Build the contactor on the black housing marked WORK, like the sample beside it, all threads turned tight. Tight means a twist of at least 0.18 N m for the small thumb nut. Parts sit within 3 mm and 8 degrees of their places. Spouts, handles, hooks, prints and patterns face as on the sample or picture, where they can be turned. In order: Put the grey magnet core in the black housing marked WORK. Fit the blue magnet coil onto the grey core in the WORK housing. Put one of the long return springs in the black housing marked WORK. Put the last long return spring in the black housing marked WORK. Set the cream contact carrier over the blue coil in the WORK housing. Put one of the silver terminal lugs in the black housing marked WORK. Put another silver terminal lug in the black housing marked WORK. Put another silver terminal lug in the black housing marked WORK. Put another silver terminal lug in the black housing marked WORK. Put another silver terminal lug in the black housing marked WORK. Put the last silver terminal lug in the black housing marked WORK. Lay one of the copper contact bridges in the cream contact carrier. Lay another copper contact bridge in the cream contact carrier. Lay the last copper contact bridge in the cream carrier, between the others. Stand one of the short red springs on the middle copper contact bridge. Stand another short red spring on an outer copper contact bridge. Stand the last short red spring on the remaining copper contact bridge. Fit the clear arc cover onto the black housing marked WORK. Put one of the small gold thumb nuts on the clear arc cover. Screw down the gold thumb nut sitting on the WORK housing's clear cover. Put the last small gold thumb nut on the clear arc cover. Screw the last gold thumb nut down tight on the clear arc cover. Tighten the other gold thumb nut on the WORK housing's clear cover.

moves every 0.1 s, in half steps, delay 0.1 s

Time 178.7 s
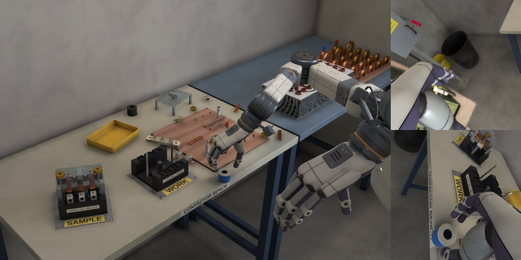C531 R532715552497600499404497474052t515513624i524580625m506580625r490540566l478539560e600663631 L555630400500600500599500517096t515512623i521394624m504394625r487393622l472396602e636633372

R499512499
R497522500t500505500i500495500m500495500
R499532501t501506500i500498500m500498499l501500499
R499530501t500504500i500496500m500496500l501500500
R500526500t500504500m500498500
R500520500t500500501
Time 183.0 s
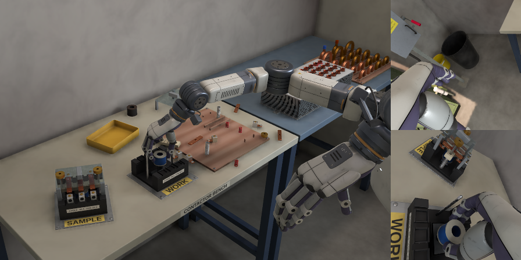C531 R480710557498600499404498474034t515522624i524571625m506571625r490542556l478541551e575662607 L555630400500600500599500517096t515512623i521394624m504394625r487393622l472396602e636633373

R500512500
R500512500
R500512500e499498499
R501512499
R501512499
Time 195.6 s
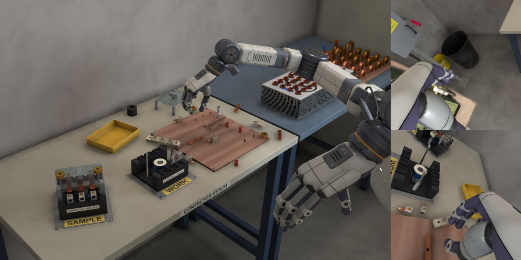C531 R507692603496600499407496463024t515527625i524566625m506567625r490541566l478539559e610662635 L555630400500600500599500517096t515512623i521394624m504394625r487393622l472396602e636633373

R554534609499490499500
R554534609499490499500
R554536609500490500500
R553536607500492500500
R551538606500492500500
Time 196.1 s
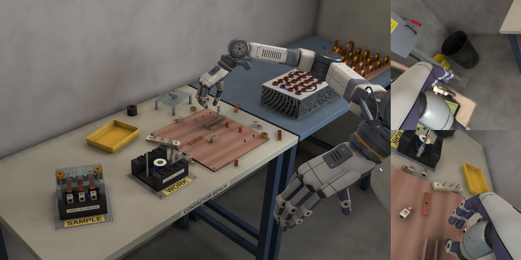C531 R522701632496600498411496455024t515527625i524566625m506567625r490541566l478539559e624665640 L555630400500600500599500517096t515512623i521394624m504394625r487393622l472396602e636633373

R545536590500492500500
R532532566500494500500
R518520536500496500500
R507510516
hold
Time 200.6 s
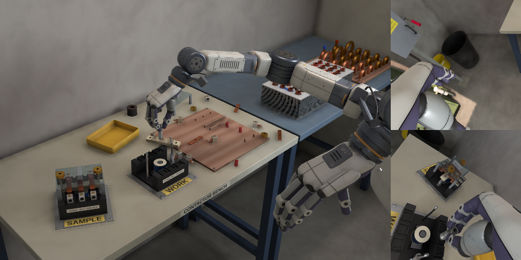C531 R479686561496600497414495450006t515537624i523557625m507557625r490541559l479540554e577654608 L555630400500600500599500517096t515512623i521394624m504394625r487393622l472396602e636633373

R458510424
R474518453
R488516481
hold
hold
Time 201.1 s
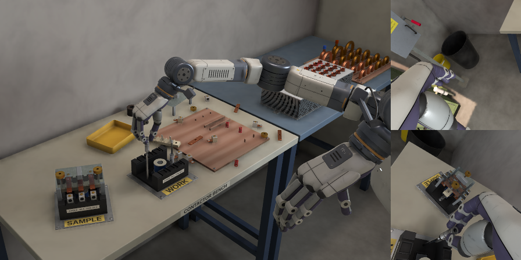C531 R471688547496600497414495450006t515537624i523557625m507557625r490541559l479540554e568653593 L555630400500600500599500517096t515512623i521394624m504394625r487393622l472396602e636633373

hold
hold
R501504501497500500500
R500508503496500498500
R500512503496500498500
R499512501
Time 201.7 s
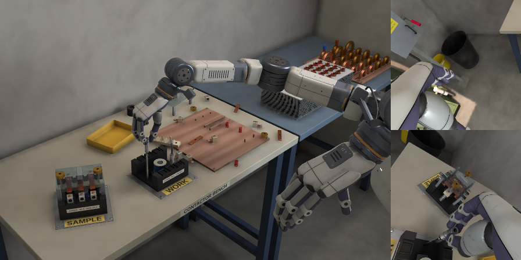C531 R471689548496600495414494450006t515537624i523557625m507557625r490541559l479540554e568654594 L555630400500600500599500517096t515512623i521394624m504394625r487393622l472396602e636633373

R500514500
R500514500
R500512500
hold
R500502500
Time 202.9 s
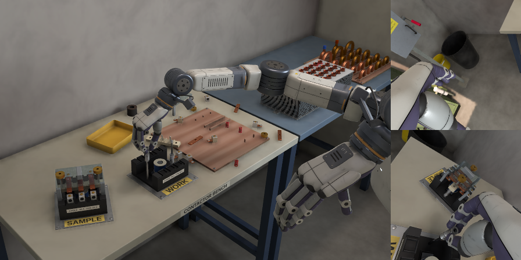C531 R471699548496600495414494450006t515537624i523557625m507557625r490541559l479540554e568659595 L555630400500600500599500517096t515512623i521394624m504394625r487393622l472396602e636633373

R500574500
R500558500
R500536500
R500516500
hold
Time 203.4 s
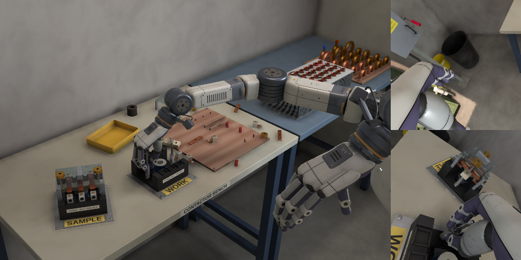C531 R471714548496600495414494450006t515537624i523557625m507557625r490541559l479540554e568665596 L555630400500600500599500517096t515512623i521394624m504394625r487393622l472396602e636633373

hold
Rt500504499i500498499m499498499r500501499l500501499
Rt500501500i500499500m500499500l500500499
Rt500499500i500501500m500501500r500499500l500499500
Rt500497500i500503500m501503500r500499501l500499501
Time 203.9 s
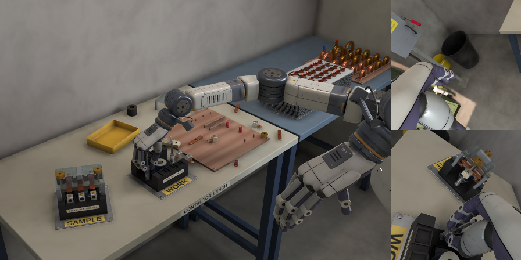C531 R471715548496600495414494450007t515536624i524558626m506558625r490542558l478541553e568665596 L555630400500600500599500517096t515512623i521394624m504394625r487393622l472396602e636633373

Rt500495500i500505500m500505500l500500501
hold
Ri500503500m500503500r500500502l501500502
Rr500500504l500500503
R500498500i500501500m500501500r500499504
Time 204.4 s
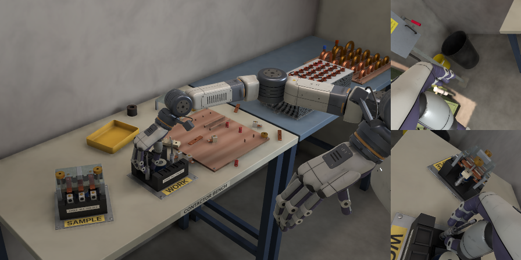C531 R471715548496600495414494450017t515531624i524563625m507563625r490541560l478540555e568665596 L555630400500600500599500517096t515512623i521394624m504394625r487393622l472396602e636633373

R500486500r500500504l500500503
R500470500
R500446500r500500502
R500426500l500500501
R500410503500504500500e497454494
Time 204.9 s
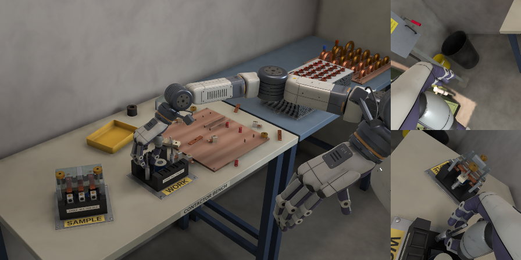C531 R471710548496600495414494450018t515531624i524563625m507564625r490541565l478540558e568663596 L555630400500600500599500517096t515512623i521394624m504394625r487393622l472396602e636633373

R501408507501508499500l501499501
R504442530504522496500
R507484551506534494500
R507516551504534496500
R503524533503524497500
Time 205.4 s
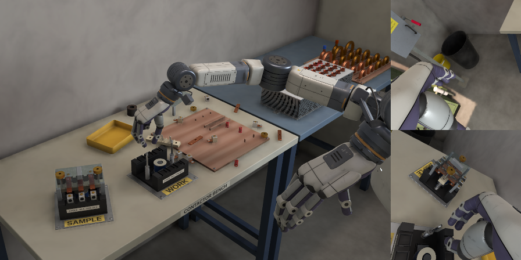C531 R472694554498600498407497464018t515531624i524563625m507564625r490540566l479539559e569655597 L555630400500600500599500517096t515512623i521394624m504394625r487393622l472396602e636633373

R500516511501512499500
hold
hold
hold
hold
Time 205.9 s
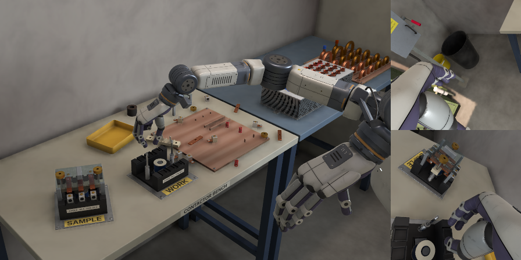C531 R472697557499600499404498472018t515531624i524563625m507564625r490540566l479539559e571655599 L555630400500600500599500517096t515512623i521394624m504394625r487393622l472396602e636633373

Rt500498500i500502500m500499500
Rt500490502i499513503m499492494
Rt500475502i498527502m498481476
Rt500465500i495534499m499483462
Rt500468497i495529496m500491461
Rt500480496i494516496m501497477
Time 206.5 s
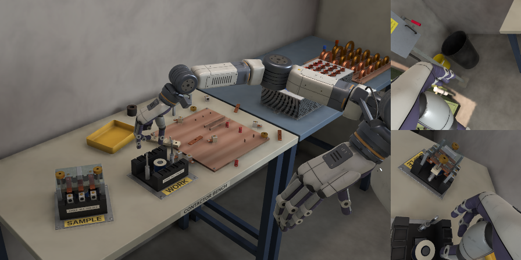C531 R472697557499600499404498472045t515508627i522589628m505545601r490540566l479539559e571655599 L555630400500600500599500517096t515512623i521394624m504394625r487393622l472396602e636633373

Ri496506498
Rm501500494
hold
R501498501500502500500t500516501i499489501
R501494507501508499500t500517501
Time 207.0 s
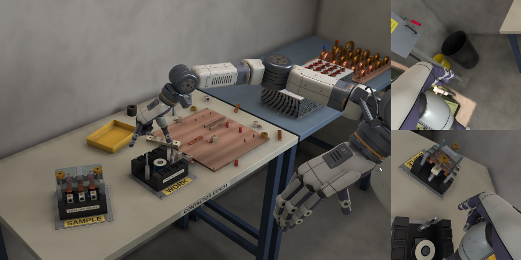C531 R472697557498600499404498472072t515488623i516605624m506544575r490540566l479539559e571655599 L555630400500600500599500517096t515512623i521394624m504394625r487393622l472396602e636633373

R502492517503514500500t500515501i500485501
R504492530504522499500t500512500i500487500
R507496543506530497500t500514500i500487500
R507500551506536497500t500513500i500488500e512480513
R509504555509540497500t500511500i500488500
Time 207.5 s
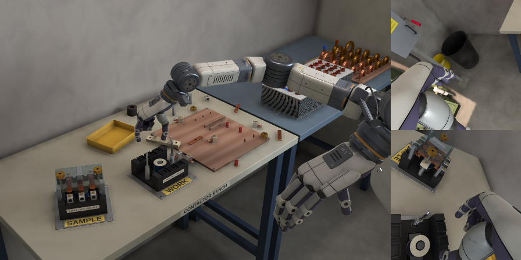C531 R473696562499600501401500485037t515511624i515584625m507544574r490540566l479539559e572653601 L555630400500600500599500517096t515512623i521394624m504394625r487393622l472396602e636633373

R509506558509540497500t500509500i500488500
R509508558509540497500t500508500i500488500
R509512558507540499500t500508500i500495500
R507514557508540500500t500503500i500495500
R509514558508540500500t500504500
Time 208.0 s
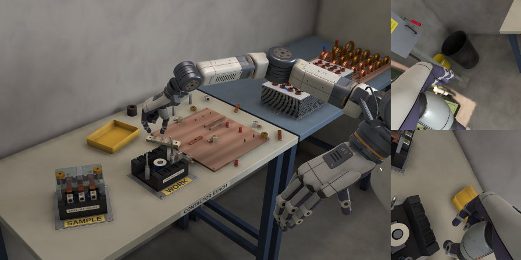C531 R475697574502600506401502514016t515525625i515567626m507544574r490540566l479539559e574650603 L555630400500600500599500517096t515512623i521394624m504394625r487393622l472396602e636633373

R509516555510540499500t500503499i500494499
R509518555510542502500t500500499i500499500
R507522554510540502500t500501500e495498491
R509524553510540502500
R507526551510540502500
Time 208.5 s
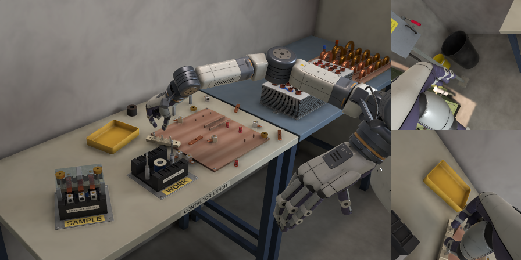C531 R477701588505599512412499547009t515529624i515563625m507544574r490540566l479539559e574650603 L555630400500600500599500517096t515512623i521394624m504394625r487393622l472396602e636633373

R507532548511540503500
R505536540510536502500
R504536530510532502500
R502530517507524502500
R503524509504516502500
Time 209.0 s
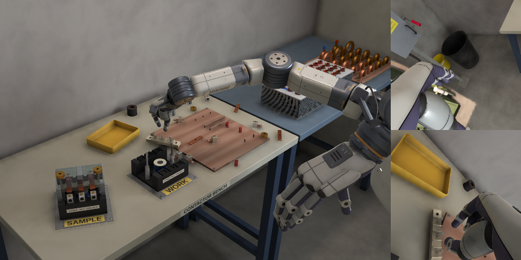C531 R479708600508598517431493572009t515530624i515564626m507544574r490540566l479539559e571653599 L555630400500600500599500517096t515512623i521394624m504394625r487393622l472396602e636633373

R500514503503510500500
hold
hold
hold
hold
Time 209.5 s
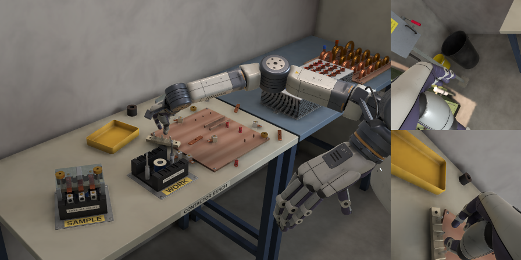C531 R479712601510598520439490578009t515530624i515564626m507544574r490540566l479539559e569655597 L555630400500600500599500517096t515512623i521394624m504394625r487393622l472396602e636633373

R501512501500500503500
R499522501t500504500i500495500
R500532503t500504499i500495499
R497530503t500504500i500496500
R499528501t500504499i501496499
R499522501t500502500i501497500e499502496
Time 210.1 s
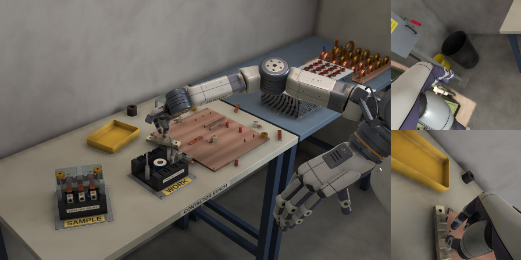C531 R479716602509598520439489578003t515533624i516560625m507544574r490540566l479539559e569657597 L555630400500600500599500517096t515512623i521394624m504394625r487393622l472396602e636633373

R499512501t500503500i501496500e497496494
Ri500497501e497500497
Rt500503500i500496500
Rt500499500i500496500
Rt500504499i501495498
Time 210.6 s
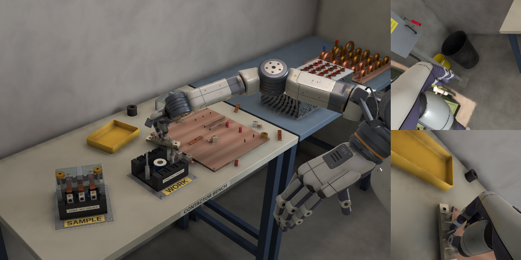C531 R479720602508598520439489579000t515537624i516556626m507544574r490540566l479539559e569658596 L555630400500600500599500517096t515512623i521394624m504394625r487393622l472396602e636633373

Rt501510497i502490496m500500497r500500498l500500498
Rt501515495i502487494r500500497
R500498500500498500500i502488495m500500497l501500497
R501482499500494500500t501515495i502487495m500500497r500500497
R502462493497488500500t502514495m500500497r500500497l501501497
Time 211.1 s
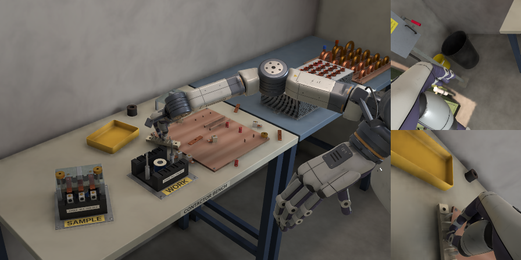C531 R479720602509598520439489579000t515537624i516553625m507544571r491540563l479539558e569658596 L555630400500600500599500517096t515512623i521394624m504394625r487393622l472396602e636633373

R502438476492470500500m500500497
R503424453487452498500m500500497r499500497l500500498
R503418434484440498500m500500497l500500498e536460543
R505424421486436500500m500500497r500501497l500500498e530466535
R503432411486434500500e525474526
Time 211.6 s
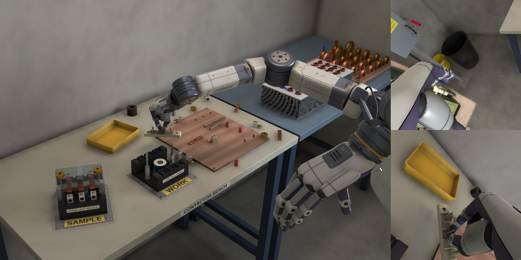C531 R479706594504599515419495559000t515538624i516554625m507544566r490540559l479540554e574652604 L555630400500600500599500517096t515512623i521394624m504394625r487393622l472396602e636633373

R504438408487434501500m500501497l500501499e518484519
R502444407487436504500e511490512
R504452402489436505500r499501499l500501499e507496507
R504464400489436505500e500502500
R504480402490438507500e493508496
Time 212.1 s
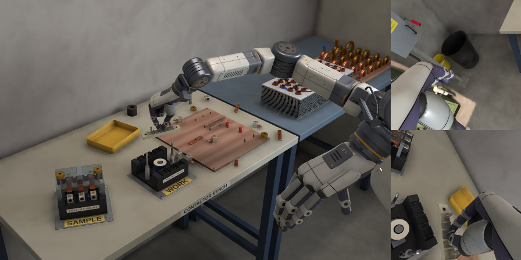C531 R479692572497600505401496509000t515538624i516554625m507545563r490541557l479541552e578647608 L555630400500600500599500517096t515512623i521394624m504394625r487393622l472396602e636633373

R502504429491452505500r500502499l500501499
R501518460496468504500
R500520486497484503500
hold
hold
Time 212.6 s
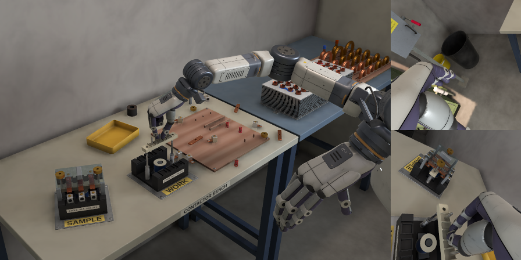C531 R480692557492600498404492474000t515538624i516554625m507545563r490543556l478542551e577650608 L555630400500600500599500517096t515512623i521394624m504394625r487393622l472396602e636633373

hold
R500502500500500500500
R501504501499498501500
R501508501498498504500
R501512501
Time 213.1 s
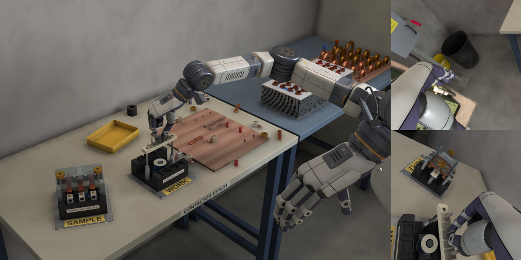C531 R480692557491600498404491473000t515538624i516554625m507545563r490543556l478542551e577651608 L555630400500600500599500517096t515512623i521394624m504394625r487393622l472396602e636633373

R500514500
R500514500
R500512500
R500510500
hold
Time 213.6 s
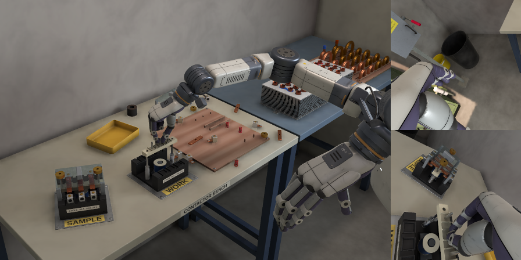C531 R480695557490599497404489473000t515538624i516554625m507545563r490543556l478542551e578652609 L555630400500600500599500517096t515512623i521394624m504394625r487393622l472396602e636633373

hold
hold
R501514499
R500528500
R500544500
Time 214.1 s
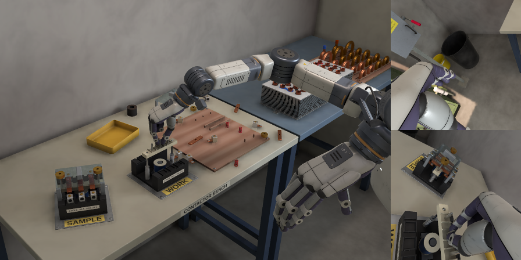C531 R480696557490599497404489473000t515538624i516554625m507545563r490543556l478542551e578653609 L555630400500600500599500517096t515512623i521394624m504394625r487393622l472396602e636633373

R500548500
R500540500
R500526500
R500512500
hold
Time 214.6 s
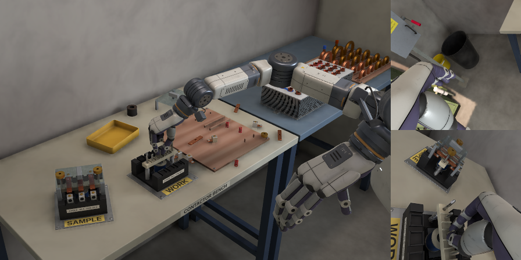C531 R480706557490599497404489473000t515538624i516554625m507545563r490543556l478542551e577657610 L555630400500600500599500517096t515512623i521394624m504394625r487393622l472396602e636633373

hold
hold
hold
Rt502511496i502488495
Rt501505499i501495499
Rt500499500i500501500
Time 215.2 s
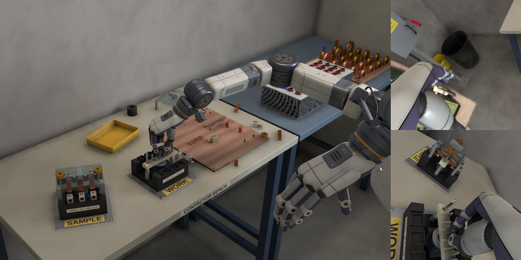C531 R480706557490599497404489473000t515538624i516554625m507545563r490543556l478542551e577657610 L555630400500600500599500517096t515512623i521394624m504394625r487393622l472396602e636633373

Rt500497500i500503500
Rt500496500i499504500
hold
Ri499504500m500500502r500499502l500499501
Rm500499505r500498504l500498504
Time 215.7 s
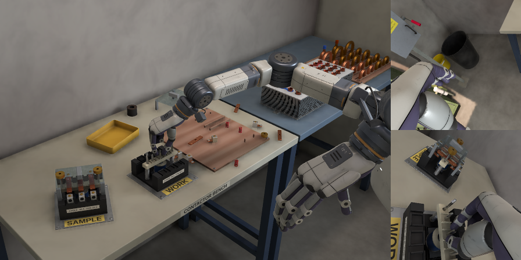C531 R480706557490599497404489473003t515534624i516558626m507545563r490543556l478542551e577657610 L555630400500600500599500517096t515512623i521394624m504394625r487393622l472396602e636633373

Rm500497506r500497505l501497504
Rt500499500m500500505r500499506l501499505
R500498500m499501504
R500484500m499501504r500501503l500500502e501486499
R500462500m500500502r500500502l500500502
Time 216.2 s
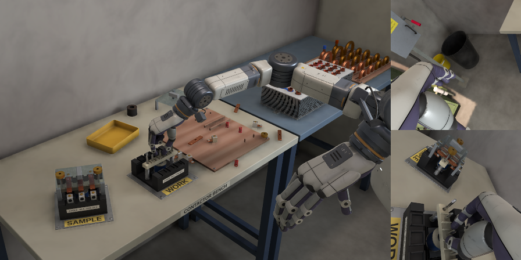C531 R480706557490599497404489473005t515533624i515561626m506544570r490541563l479540557e577657610 L555630400500600500599500517096t515512623i521394624m504394625r487393622l472396602e636633373

R500432503m500500502r500500502
R503412511500502500500t500496501i499503500m500500502l500500502
R507432545500508497500t500491501i499509500r500499501
R515472585500514497500t500492500r500499501
R519514615500518497500i500506500e541506549
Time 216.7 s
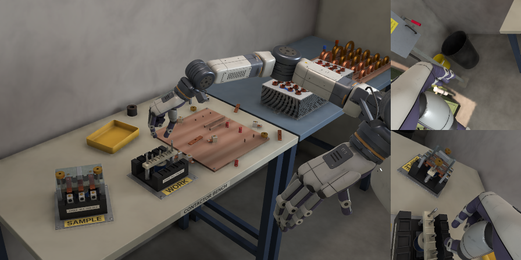C531 R481691562490600497403490476012t515528625i515566626m506544574r490540566l478539559e579652611 L555630400500600500599500517096t515512623i521394624m504394625r487393622l472396602e636633373

R520526622500520497500e545512551
R518530621500520497500e543512545
R520532619500520497500e543518542
R521534618500520497500e543520539
R520534619500520497500e542520535
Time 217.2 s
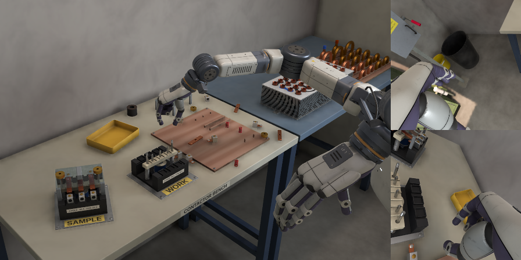C531 R485697587492600499401492490017t515525624i515569626m506544574r490540566l478539559e589654622 L555630400500600500599500517096t515512623i521394624m504394625r487393622l472396602e636633373

R520534619500520497500e536514529
R518536618500520497500
R520538616500520497500
R519540615500520497500
R520540614501520499500
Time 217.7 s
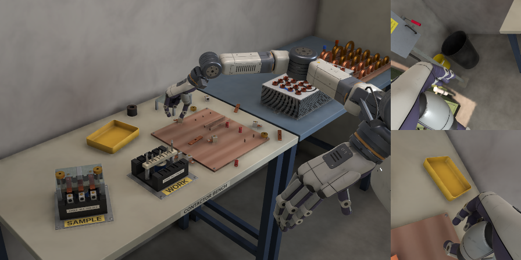C531 R490706619494600499401495508017t515525624i515569626m506544574r490540566l478539559e598659629 L555630400500600500599500517096t515512623i521394624m504394625r487393622l472396602e636633373

R517540608501520499500
R514534587501516499500
R510530560501512499500
R505518531
hold
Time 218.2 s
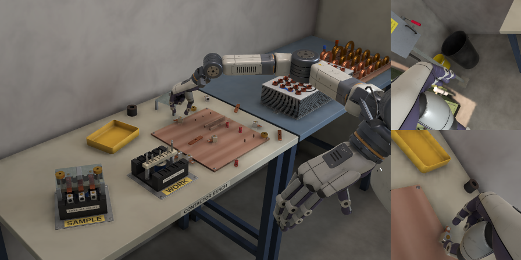C531 R494714639496600501402496521017t515525624i515569626m506544574r490540566l478539559e602662631 L555630400500600500599500517096t515512623i521394624m504394625r487393622l472396602e636633373

hold
hold
hold
R500514497t501504500i500496500
R500526497500502500500i500495499l501500500
R500534500t500503500i500496500
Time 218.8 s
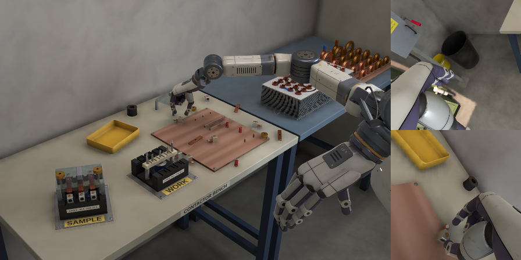C531 R494715640496600501403495522016t515525624i515569626m506544574r490540566l478539559e602663631 L555630400500600500599500517096t515512623i521394624m504394625r487393622l472396602e636633373

R499528501t500505499i500494499r500500499
R500518500t500499500i499500500r499500500
Rt500499500i500501500
hold
Rt500504500i501496500
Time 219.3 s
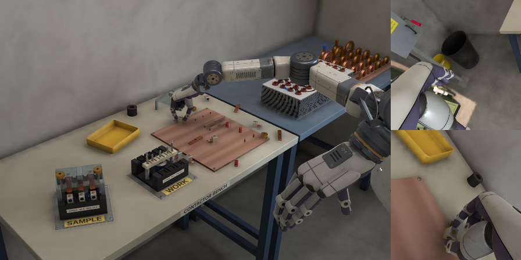C531 R494721640496600501403496523011t515529624i515564625m506544574r490540566l479539559e601664631 L555630400500600500599500517096t515512623i521394624m504394625r487393622l472396602e636633373

Ri500496500r501500500
Ri500495500
Rt500499500i500499500
Rt500504499i500495498r500500499
Rt501510497i502490496m500500497r500500497l500500498
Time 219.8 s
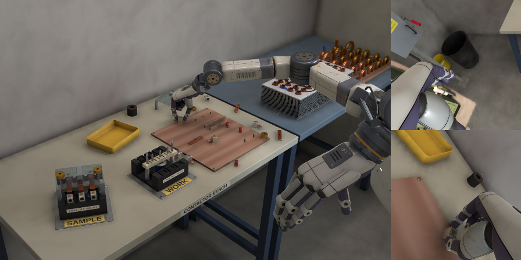C531 R494721640496600501403496523008t515530624i516561626m506544574r490540566l479539559e601664631 L555630400500600500599500517096t515512623i521394624m504394625r487393622l472396602e636633373

R500498500t501515496i502487496
R499482499i502489496m500500497r500500497l501500497e499490499
R499464490500504500500m500500497r500500497e500484500
R498448463500508500500i502488496m500500497l501501498e500480500
R497440433500514500500m500500497r500500497l500500498e497476497
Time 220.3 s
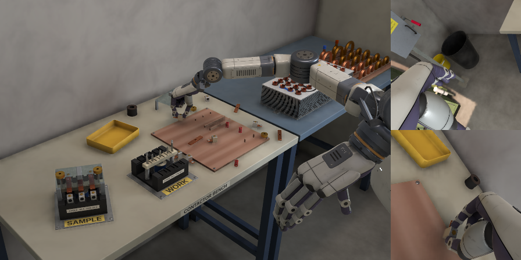C531 R494717639496600501403496524005t515532624i516560625m506544570r491540562l479539556e601662631 L555630400500600500599500517096t515512623i521394624m504394625r487393622l472396602e636633373

R494440409500516500500m500500497l500500498e486476491
R493444397501518499500m500500497r500500497l500500498
R493452391501518499500
R493456391500520500500m500500497r499501498l500501498
R493458388500520500500
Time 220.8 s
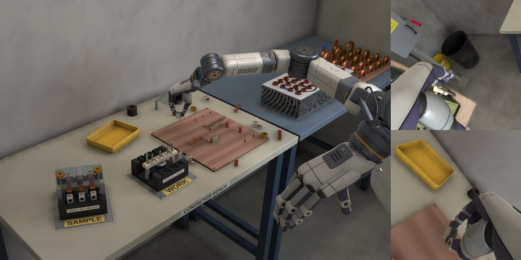C531 R492704616496600502407496537005t515532624i516560625m506544565r491540558l479540553e598657629 L555630400500600500599500517096t515512623i521394624m504394625r487393622l472396602e636633373

R493462388499520499500
R493464385499518499500t502512496m500501499r500501499l500501499e446468452
R493468385500518500500e447466448
R493468385500518500500e446464441
R493472385500518500500r500502499
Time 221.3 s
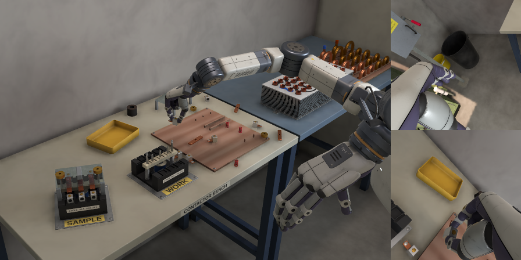C531 R491695589496600502414496552005t515532624i516560625m506545563r490541557l478542551e587651619 L555630400500600500599500517096t515512623i521394624m504394625r487393622l472396602e636633373

R491474384500518500500
R493480382501520499500
R493484382501520499500e445478411
R493492385500518500500e451478408
R494514398500516500500
